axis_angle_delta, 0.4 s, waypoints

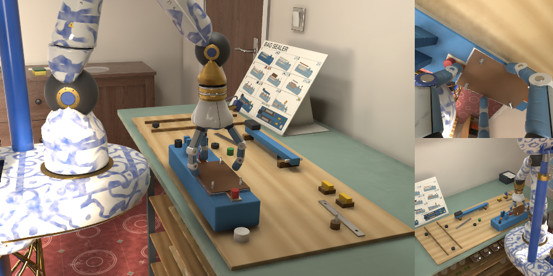R 344 -112 93, 1 0 -100, 0 -100 0, 90, tips 0 -52 147, 46 27 146, -47 27 147. Base. Camera 17 -990 470, 32 89 -32, 94 -33 2

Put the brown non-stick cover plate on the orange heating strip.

position: 0.0 -0.4 0.2; rotation: 0.48 0.40 -0.78 0.1; gripper: 9.2; thumb: 0.0 -0.5 -0.1; index: 0.0 0.0 0.0; middle: 0.1 0.0 0.0
base: 0.0 0.0 0.0
